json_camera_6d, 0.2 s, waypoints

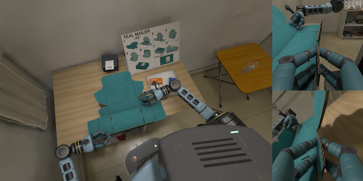R 38 65 849, -90 42 7, -14 -45 88, 0, tips 19 -5 129, 19 7 130, -19 5 130, -19 -7 130. L -154 252 743, 90 -23 38, 37 85 -37, 0, tips 18 6 130, 19 -6 130, -19 -7 130, -19 5 130. Base. Camera 1701, -1 -43 -90
{"right": {"position": [0.038, 0.065, 0.849], "rotation": [-0.404, -0.788, -0.465, -0.142, -0.448, 0.883], "gripper": 0.000, "thumb": [0.019, -0.005, 0.129], "index": [0.019, 0.007, 0.130], "middle": [-0.019, 0.005, 0.130], "ring": [-0.019, -0.007, 0.130]}, "left": {"position": [-0.154, 0.252, 0.743], "rotation": [0.240, -0.467, -0.851, 0.369, 0.855, -0.366], "gripper": 0.000, "thumb": [0.018, 0.006, 0.130], "index": [0.019, -0.006, 0.130], "middle": [-0.019, -0.007, 0.130], "ring": [-0.019, 0.005, 0.130]}, "base": [0.000, 0.000, 0.000]}

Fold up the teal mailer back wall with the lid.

{"right": {"position": [0.046, 0.075, 0.843], "rotation": [-0.278, -0.552, -0.786, -0.281, -0.736, 0.616], "gripper": 0.000, "thumb": [0.018, 0.021, 0.110], "index": [0.019, -0.034, 0.094], "middle": [-0.019, -0.034, 0.093], "ring": [-0.019, 0.035, 0.092]}, "left": {"position": [-0.158, 0.252, 0.756], "rotation": [0.173, -0.652, -0.738, 0.385, 0.734, -0.559], "gripper": 0.000, "thumb": [0.019, -0.024, 0.109], "index": [0.019, 0.034, 0.094], "middle": [-0.019, 0.035, 0.093], "ring": [-0.019, -0.034, 0.094]}, "base": [0.000, 0.000, 0.000]}
